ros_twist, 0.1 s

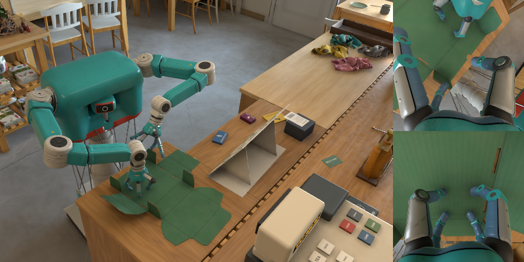R 470 -84 814, 1 -1 -100, -58 -81 0, 56, tips 0 -35 122, 37 0 122, 0 34 122, -36 0 122. L 372 28 908, 10 -49 -87, 15 -85 50, 62, tips 0 38 118, 96 0 109, 0 -38 118, -95 0 109. Base. Camera 1348 -644 1973, -55 55 -63, 68 73 5

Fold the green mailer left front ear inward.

right_twist: {linear: {x: 0.000, y: 0.000, z: 0.000}, angular: {x: 0.00, y: 0.00, z: 0.00}}
right_gripper: {position: 0.060}
right_thumb: {thumb_x: 0.000, thumb_y: 0.000, thumb_z: 0.000}
right_index: {index_x: 0.000, index_y: 0.000, index_z: 0.000}
right_middle: {middle_x: 0.000, middle_y: 0.000, middle_z: 0.000}
right_ring: {ring_x: 0.000, ring_y: 0.000, ring_z: 0.000}
left_twist: {linear: {x: -0.016, y: 0.027, z: -0.023}, angular: {x: 0.67, y: -0.32, z: -0.27}}
left_gripper: {position: 0.047}
left_thumb: {thumb_x: 0.000, thumb_y: -0.070, thumb_z: -0.040}
left_index: {index_x: 0.000, index_y: 0.000, index_z: 0.000}
left_middle: {middle_x: 0.000, middle_y: 0.080, middle_z: -0.040}
left_ring: {ring_x: 0.000, ring_y: 0.000, ring_z: 0.000}
cmd_vel: {linear: {x: 0.000, y: 0.000}, angular: {z: 0.00}}
